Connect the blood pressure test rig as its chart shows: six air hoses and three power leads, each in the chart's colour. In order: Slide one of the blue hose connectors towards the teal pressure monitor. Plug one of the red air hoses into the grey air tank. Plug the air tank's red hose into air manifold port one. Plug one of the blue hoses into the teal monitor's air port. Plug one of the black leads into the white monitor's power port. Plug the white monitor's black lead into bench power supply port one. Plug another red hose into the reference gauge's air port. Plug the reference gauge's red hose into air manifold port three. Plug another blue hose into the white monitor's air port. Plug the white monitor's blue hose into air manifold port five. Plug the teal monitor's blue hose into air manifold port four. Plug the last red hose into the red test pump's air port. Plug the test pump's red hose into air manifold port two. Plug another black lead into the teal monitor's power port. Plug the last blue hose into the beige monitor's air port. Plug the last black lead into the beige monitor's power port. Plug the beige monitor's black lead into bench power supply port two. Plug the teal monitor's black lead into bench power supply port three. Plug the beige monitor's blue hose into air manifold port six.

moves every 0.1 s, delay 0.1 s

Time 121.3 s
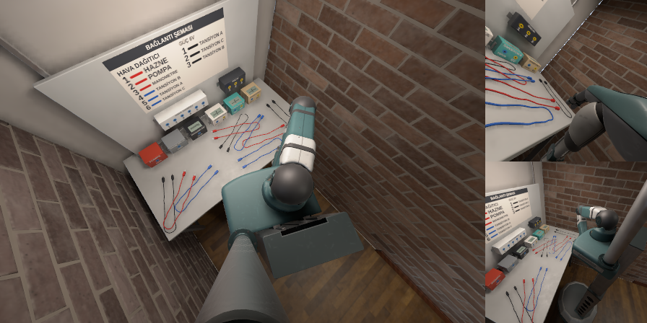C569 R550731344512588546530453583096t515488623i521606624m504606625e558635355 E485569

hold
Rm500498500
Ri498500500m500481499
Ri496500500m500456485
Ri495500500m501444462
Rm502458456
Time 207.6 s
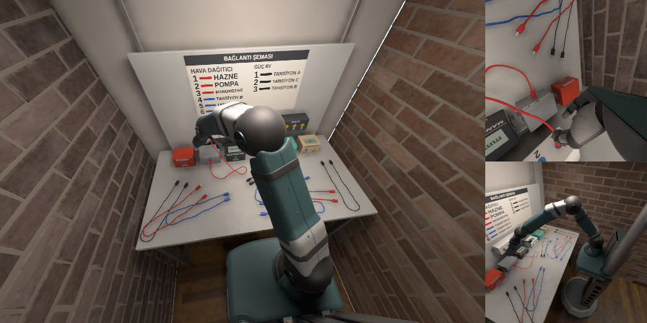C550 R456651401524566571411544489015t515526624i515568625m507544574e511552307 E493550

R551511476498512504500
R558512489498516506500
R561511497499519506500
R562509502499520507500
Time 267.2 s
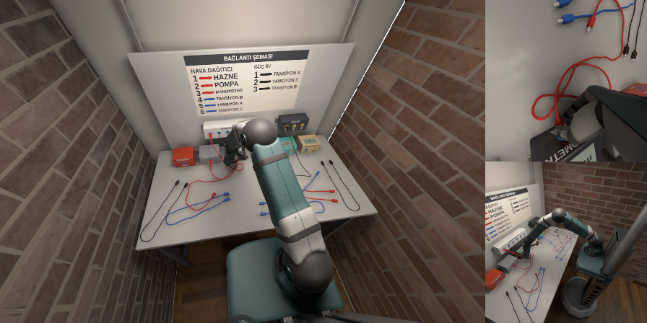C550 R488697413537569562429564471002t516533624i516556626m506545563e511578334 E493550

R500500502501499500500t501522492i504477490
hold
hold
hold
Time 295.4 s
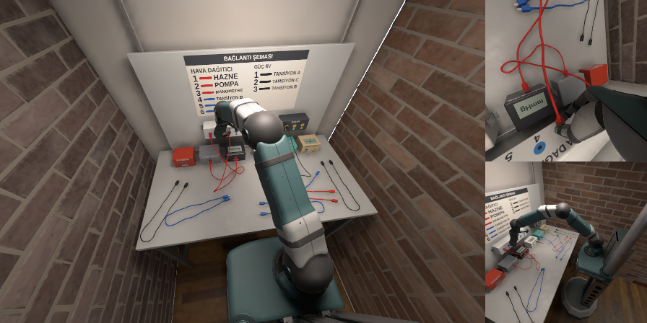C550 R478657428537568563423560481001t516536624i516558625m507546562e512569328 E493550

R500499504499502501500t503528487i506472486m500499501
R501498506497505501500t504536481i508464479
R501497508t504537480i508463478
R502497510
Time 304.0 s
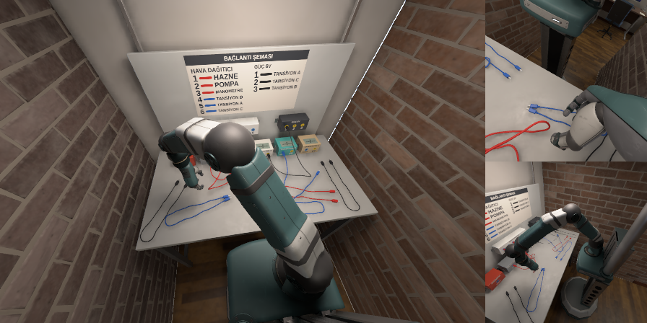C550 R453661353523587544504545411023t515520625i515574625m506543574e494560305 E493550

R513495488513527505500
R515497488513531506500
R517499489512534507500
R518502490511535509500
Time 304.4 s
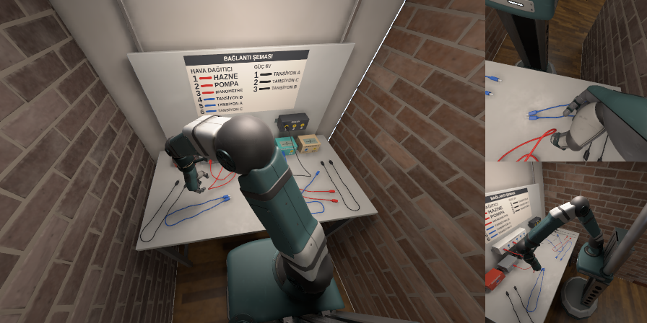C550 R459660348537580546462559428023t515520625i515574625m506543574e502551298 E493550

R518504491510535510500
R517506492509536511500
R516507494507535511500
R516509496506535512500
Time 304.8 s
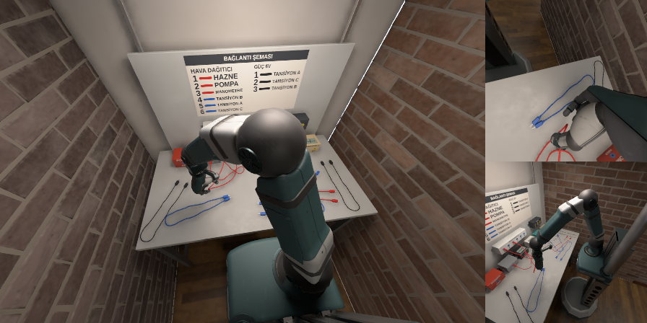C550 R467662344546581535425557467023t515520625i515574625m506543574e511545292 E493550

R516511498505535513500
R516512500505535514500
R516512503504535515500
R516513506503535515500
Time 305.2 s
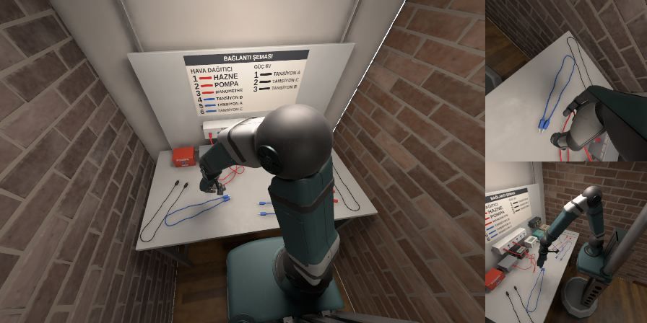C550 R474668343543589517410540516023t515520625i515574625m506543574e517543290 E493550

R516515508503534516500
R516517510503533517500
R516518513502533517500
R515523518502533518500
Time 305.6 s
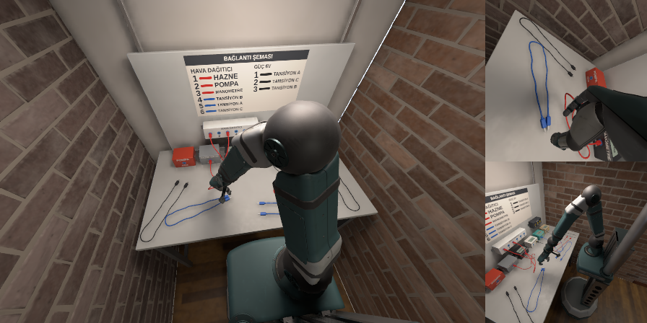C550 R479675347524597502422518560023t515520625i515574625m506543574e518543294 E493550

R515528522502531518500
R512532525502525515500
R509534525502519511500
R505528521501511506500
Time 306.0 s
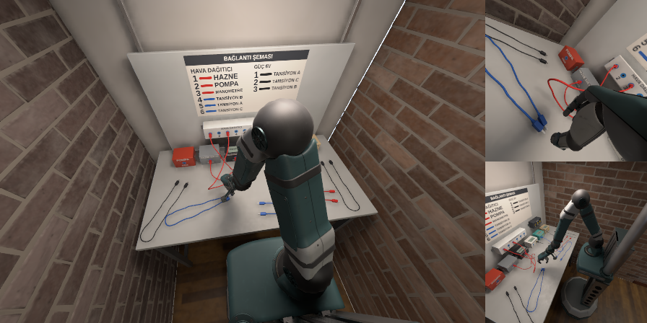C550 R483688356502600499449501586023t515520625i515574625m506543574e514552309 E493550

R502519515501505502500
R501509508
hold
hold
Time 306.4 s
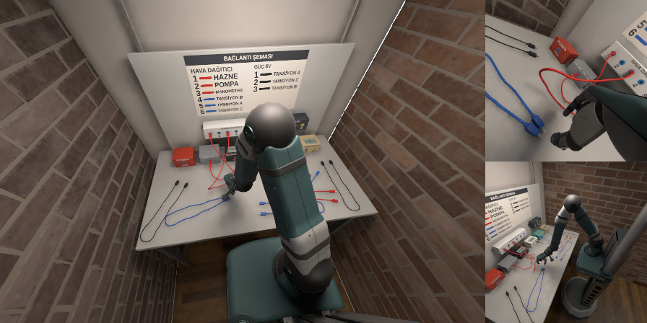C550 R483693361500600500453500588023t515520625i515574625m506543574e512556314 E493550

hold
R494501499500498500500
R488502497500497500500
R482502495500496500500
R478503494500495500500
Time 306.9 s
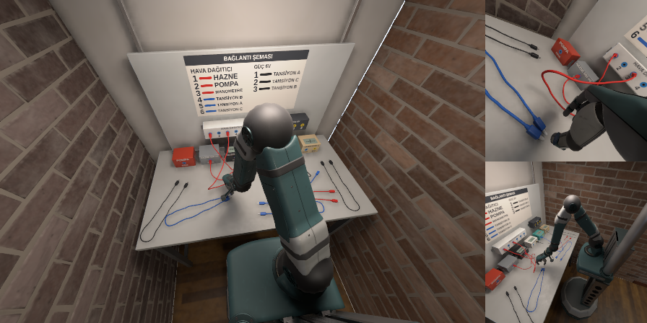C550 R480694360500600500450500587023t515520625i515574625m506543574e510557314 E493550

R477505494500494500500
R477507493500494500500
R480510494500495500500
R483515495500496500500
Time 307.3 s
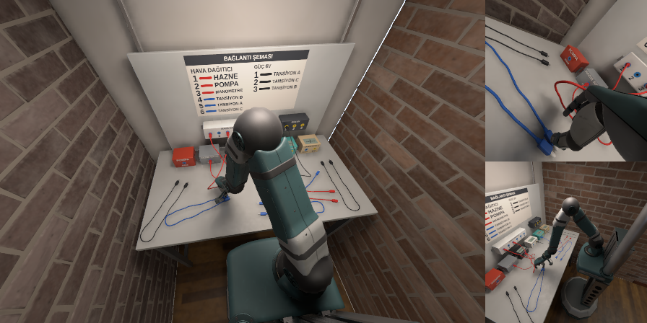C550 R470696357500600500443500582023t515520625i515574625m506543574e504560314 E493550

R490520496
R496521496
R504513490
R510504486
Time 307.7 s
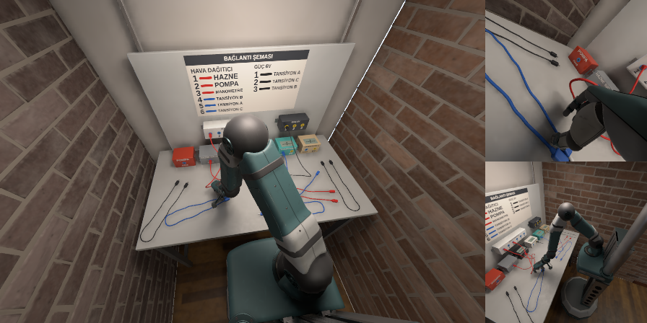C550 R467704355500600500441500581023t515520625i515574625m506543574e500566318 E493550

R516500492500502500500
R519501502500504500500
R516501509500505500500
R511500509
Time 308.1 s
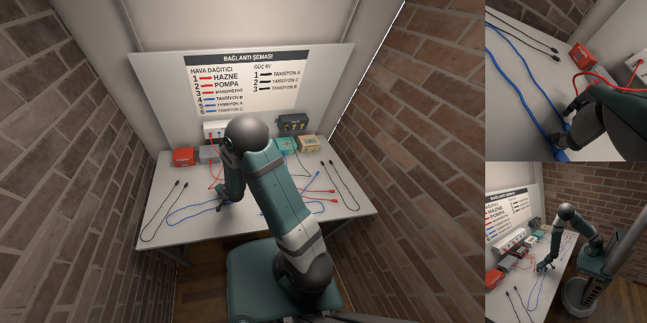C550 R474704354500600500444500583023t515520625i515574625m506543574e503565319 E493550

R506500506500502500500
hold
hold
hold
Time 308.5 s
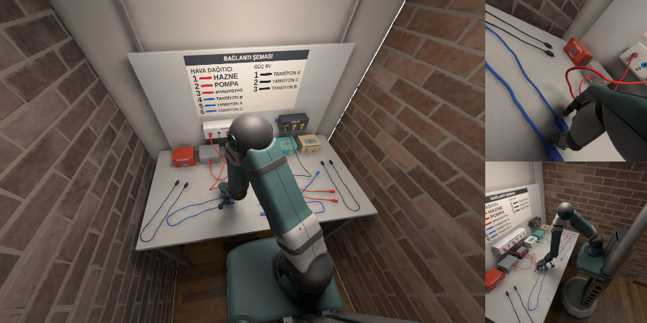C550 R476704356500600500446500584023t515520625i515574625m506543574e504565320 E493550

R500500500
Rt500500499
Rt500505499i500496500
Rt500505500
Ri500496500
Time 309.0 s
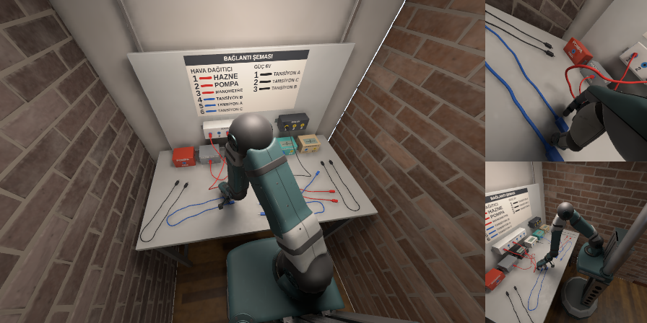C550 R476704356500600500446500584020t515522624i515572625m506543574e504565320 E493550

Rt500503500i500495500
Rt500504500
Rt500504500i500495500
Rt500504500i500495500
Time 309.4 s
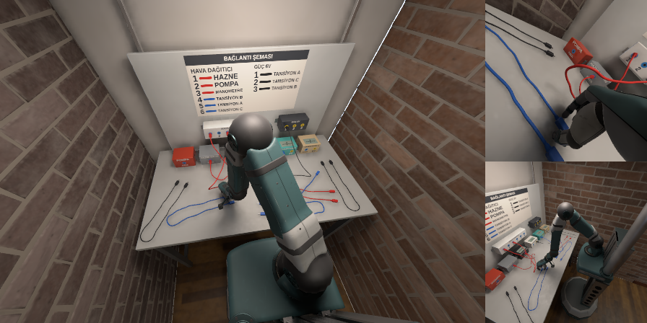C550 R476704356500600500446500584013t515527624i516568625m506543574e504565320 E493550

Rt500504500i500495500
Rt500504500i500495500
Rt500504500i500494500
Rt499504500i500494500
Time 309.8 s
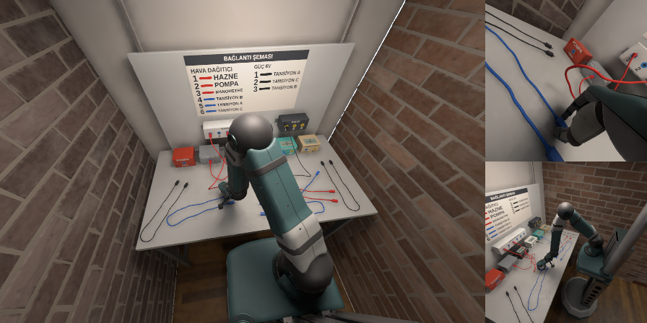C550 R476704356500600500446500584006t515531624i516563626m506543574e504565320 E493550

Rt500504500i501494500
Rt500501500i500497499
Rt501505498i501493497m500500499
Rt501509497i501490496m500500497
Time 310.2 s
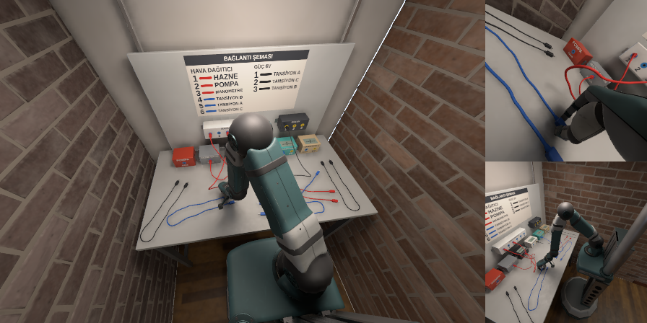C550 R476704356499600500446500584004t515533625i516560626m506543574e504565320 E493550

Rt502511496i502490496
Rt501511497m500500497
Rm500500497
Ri501491497m500500497
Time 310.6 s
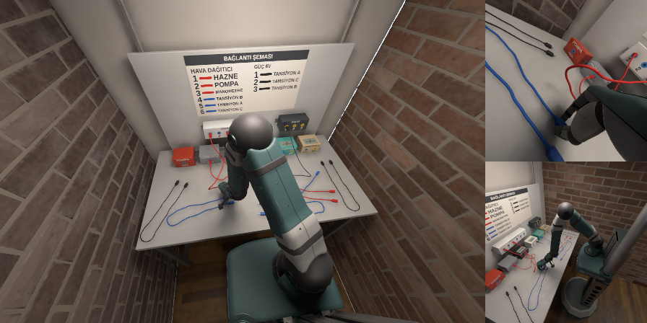C550 R476704356500600500446500584002t515534624i516558625m506543570e504565320 E493550

R500500500m500500497
hold
Rt502510497m500500497
hold
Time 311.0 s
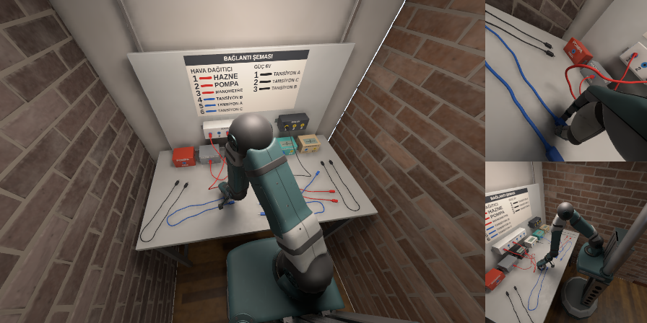C550 R476704356500600500446500584002t515534624i516558625m506544566e504565320 E493550

hold
Rm500501497
hold
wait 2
R500501499504494498500
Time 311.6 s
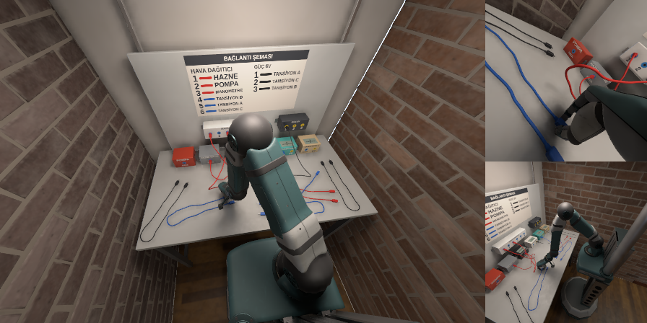C550 R476704356500600500446500584003t515534624i516558625m506545563e504565320 E493550

R499501499508489496500
R499501498511484494500
R499501497514481492500
R500502497516480491500
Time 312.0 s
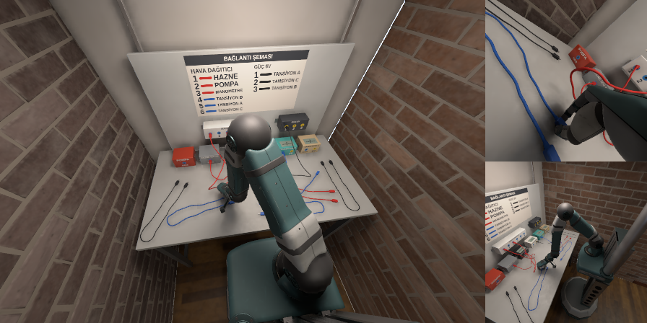C550 R476704356506599513432494573002t516534624i516559625m506545563e502566320 E493550

R500503497517480491500
R499503496517480490500
R499504496518480490500
R500504497518481490500
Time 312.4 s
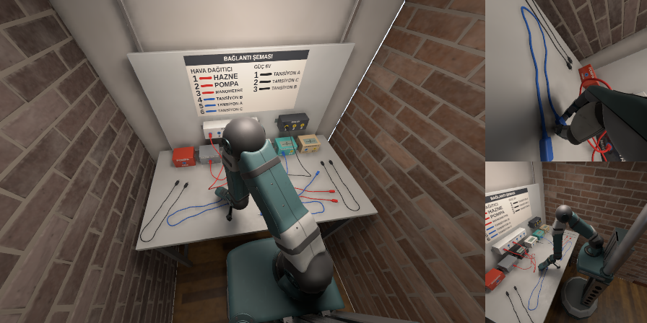C550 R475704355511591539413490548002t516535624i516559625m506545563e498570321 E493550

R501505497518482490500
R500505497519483489500
R500504496518484490500
R500503497514488492500
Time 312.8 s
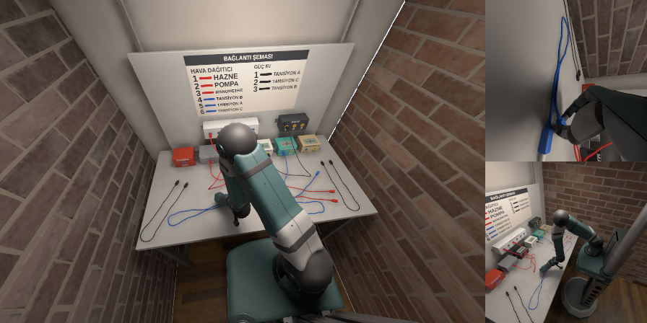C550 R476705355511575565402495522002t515535624i516559625m506545563e494577324 E493550

R501503498510492494500
R501502499506496497500
R500501499502498499500
hold
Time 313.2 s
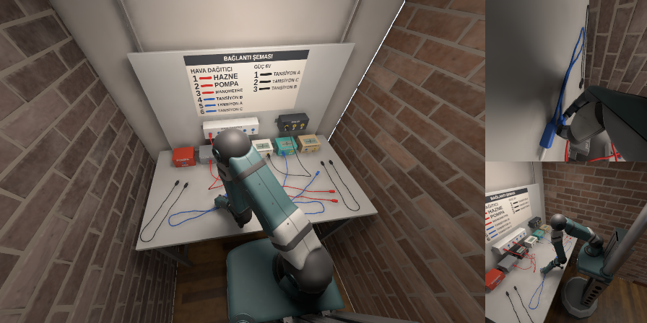C550 R476705355509566575401500511002t516535624i516559625m506545563e492580324 E493550

hold
R498494503t501510497i502487496
R497487507500500499500t502517494i504481493
R497479511500500498500t502518494i504480493
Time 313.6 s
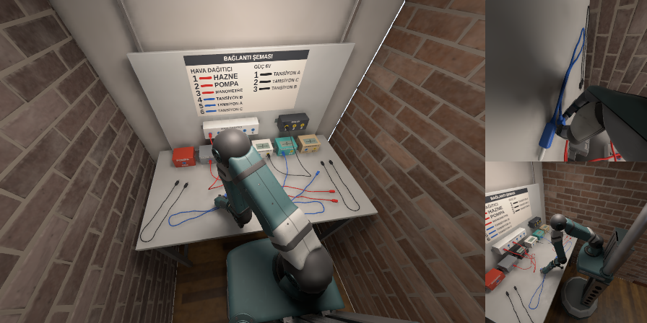C550 R475703355509566575401500511002t516535624i516559625m506545563e494577323 E493550

R499472515500500496500
R504465521500500493500t502518493i501481492
R510460525501500490500
R517457526501499487500
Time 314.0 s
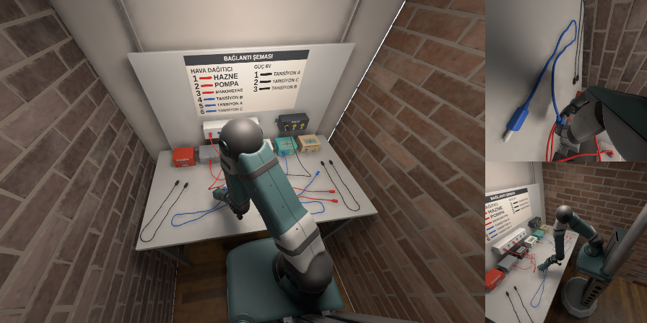C550 R476691363514565575401508511001t515535624i520558626m506545563e504561315 E493550

R524458527500498484500
R531461526499497482500t504518494
R538465524498496481500
R544472522497496480500t505518493
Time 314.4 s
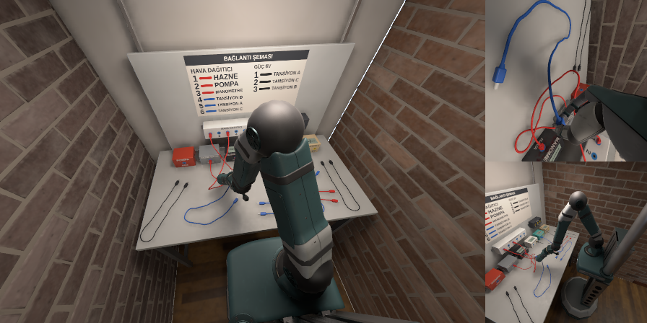C550 R487673374526560576405532507001t515535624i520558626m506545563e519547303 E493550

R549481522495495479500
R552493524493494479500
R553503526493493480500t505519493
R552513528492493482500
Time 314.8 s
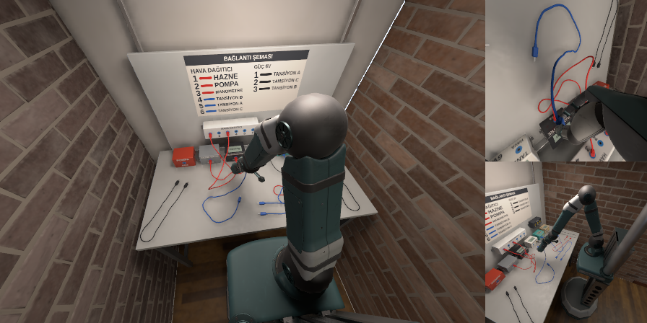C550 R507666383536556574419558495001t516535624i520558626m506545563e527545302 E493550

R548521530492493485500
R542530531492493488500t505519493
R535537532492494490500
R523543531494494493500
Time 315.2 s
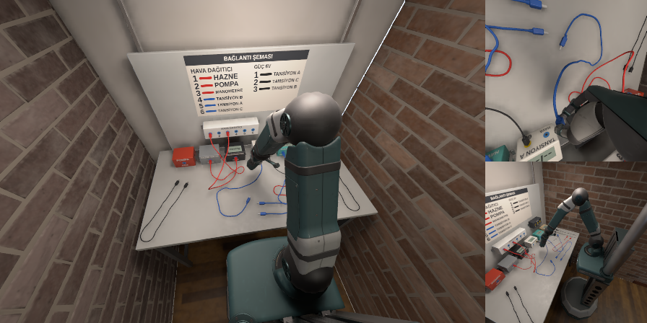C550 R525676395540557572434572479001t517535624i520558626m506545563e530554317 E493550

R511546530496494495500
R501540527498496497500t505519493i499481492
R495531524499498499500
R494519519
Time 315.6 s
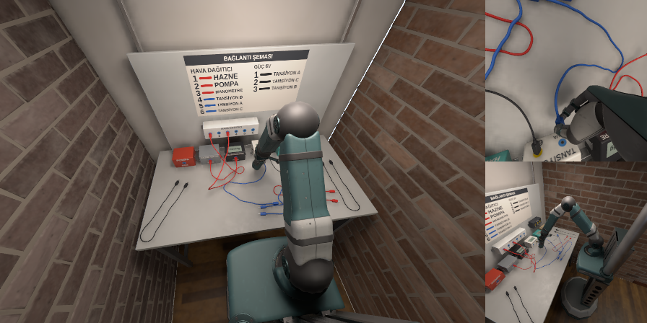C550 R529693407538559571440575471001t518535624i517558625m506545563e529568332 E493550

R495510513i503483493
R497504507501499500500
Rt499519493
hold
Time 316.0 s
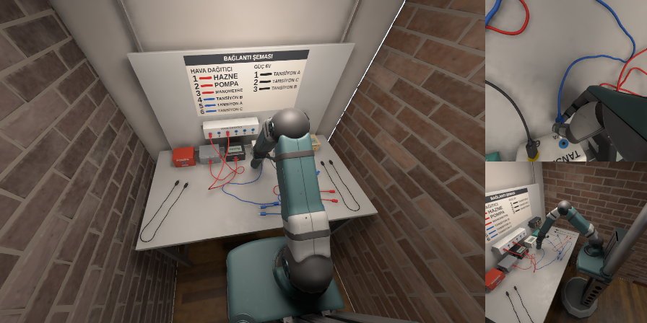C550 R527697412538559572441575470001t522535624i516558625m506545563e529572335 E493550

hold
hold
R499502502
R498503505t498518493i503482492
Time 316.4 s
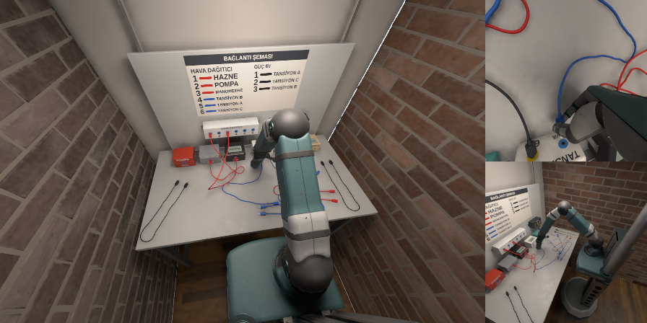C550 R527697412538558572441575470001t521535624i516558625m506545563e529572335 E493550

R497503507
R496502508
R497501508
R499500508
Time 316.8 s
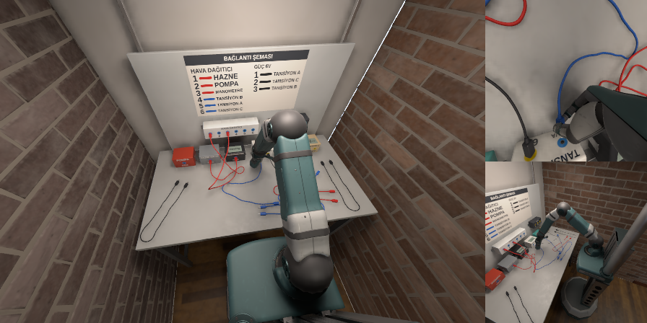C550 R526698415538559572441575470001t520535624i516558625m506545563e528574337 E493550

R499499506
R499499504
R499500502499499500500t498518493i504481492
R500501502497499499500
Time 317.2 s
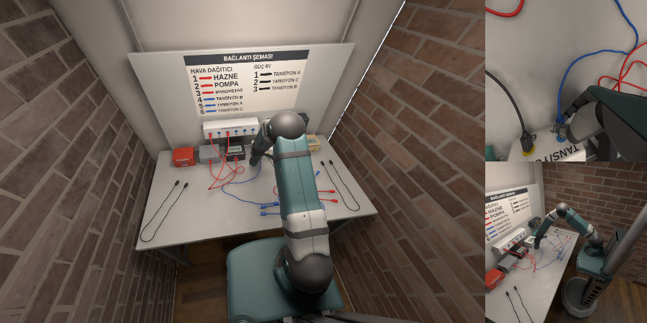C550 R525698418538559572441575470001t520535624i516558625m506545563e528575337 E493550

R500499502494499499500
R500496504491499498500
R500495506489498498500
R500495508489498498500
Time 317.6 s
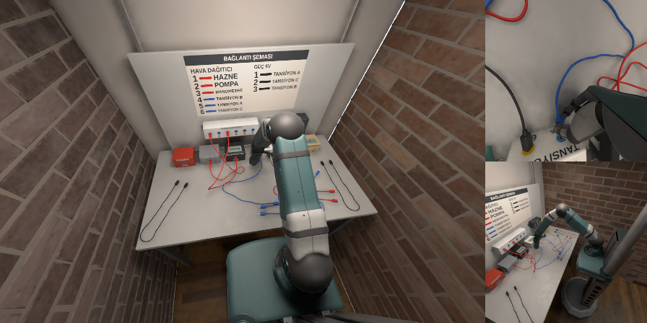C550 R525697418538565566443572461001t518535624i520558625m506545563e528577338 E493550

R499497507493499499500
hold
R499500505
hold
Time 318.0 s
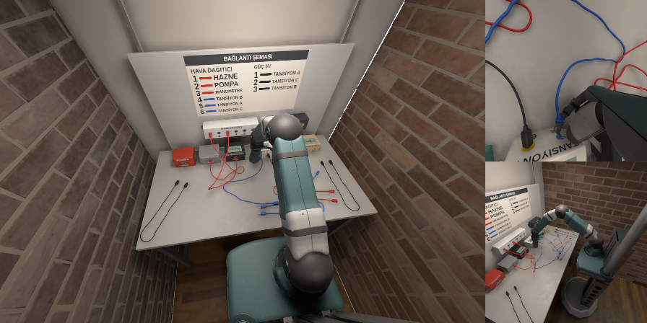C550 R525696419538570560444570454001t518536623i520559625m506545563e528579340 E493550

R500500504
R500500501
R500500498
R501501496
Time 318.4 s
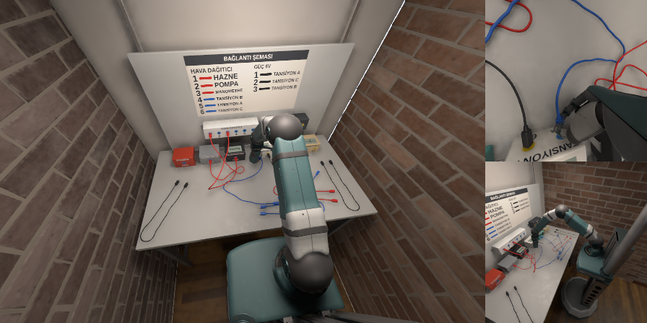C550 R525696419538570561444570455001t517536623i520558625m506545563e528578339 E493550

R502501494t503517494i499480492
hold
R500499498499500500500
hold
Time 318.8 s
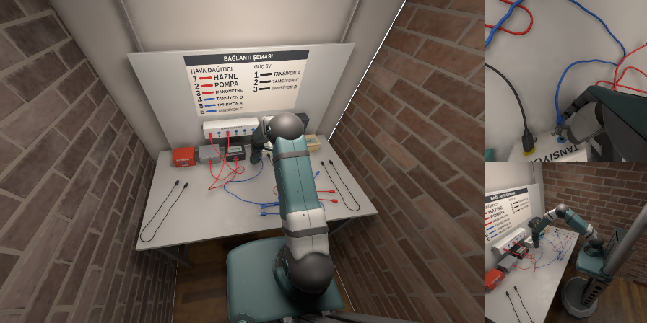C550 R526696417538570561445570455001t516535624i516558625m506545563e528577338 E493550

R500500500
hold
hold
hold
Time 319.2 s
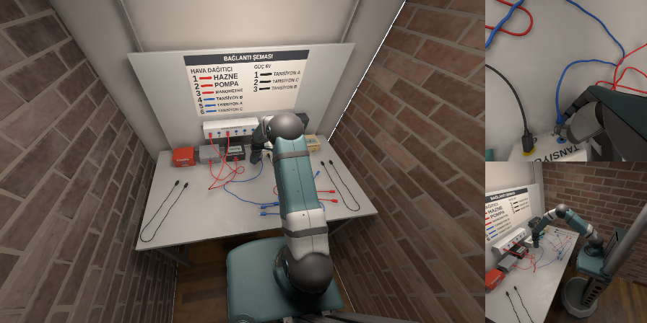C550 R526696417538570560445570454001t517535624i516558625m506545563e528577338 E493550

hold
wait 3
R502499500
R503499501
R503499501
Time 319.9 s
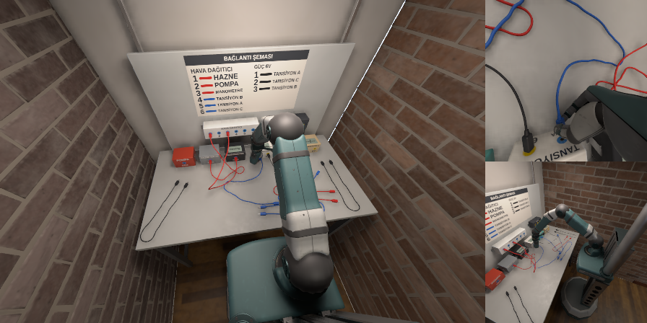C550 R526696417538570560445570454001t517535624i516558625m506545563e528577338 E493550

R502499501
R501498502500501500500
R500499503
R499501503501501500500t500518493i503481492
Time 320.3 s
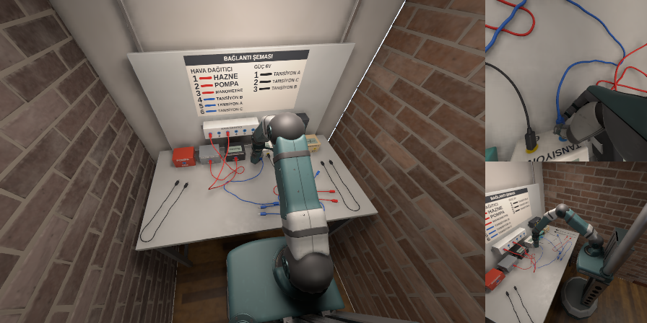C550 R527696418539570560444570455001t518535624i516558625m506545563e529577338 E493550

R499502502502502501500
R498502501504504502500
R498501502505507503500
R497501503507508503500
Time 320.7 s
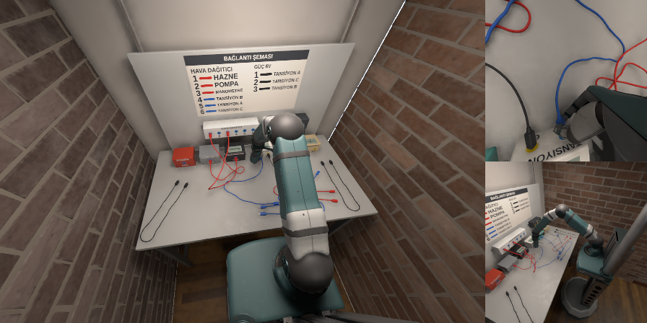C550 R526696418540568561441570460001t517535624i516558625m506545563e528577338 E493550

R497501505507508504500
R498501504505506503500
R499500503
hold
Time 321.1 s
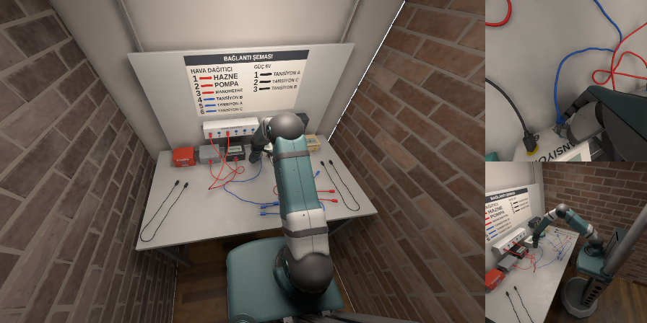C550 R526697419544565562434570472001t517535624i516558625m506545563e528577338 E493550

hold
R500499506499500500500t500522491i504477489
R501498508499501500500t502533483i507466481
R501498509t503536481i508464478
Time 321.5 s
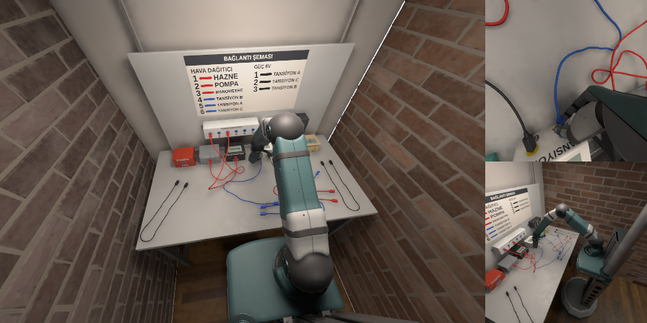C550 R526697420544566561434570472001t517535624i517558625m506545563e528577339 E493550

R501498509i506463478
R501497511
R501497513501500500500
R501498512
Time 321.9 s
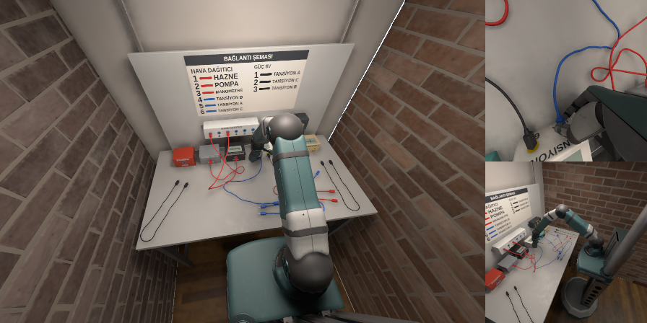C550 R526696422544567560434570472000t519538623i516559626m506545563e528578340 E493550

R501499510
hold
R502499507
R501499503
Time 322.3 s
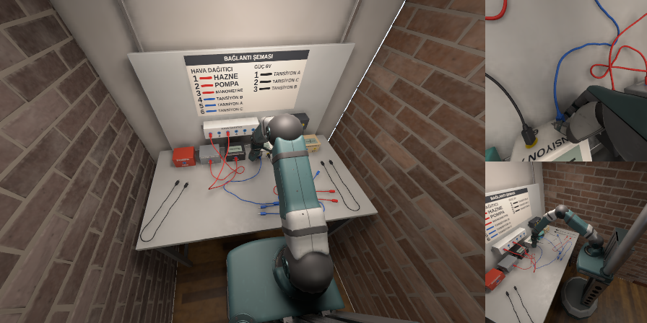C550 R526696423544567560434570472000t521539622i515560626m506545563e528579340 E493550

R499501500
R499501498
R500501496
hold
